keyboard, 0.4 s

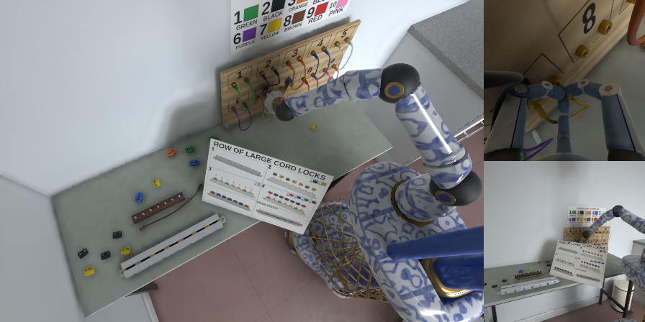R 163 876 690, -6 68 73, 58 62 -53, 5, tips 0 -8 130, 11 5 133, -11 5 133. Base. Camera 1016, 4 91 41, 100 -4 0

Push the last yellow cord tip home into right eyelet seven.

> a2 w3 x5
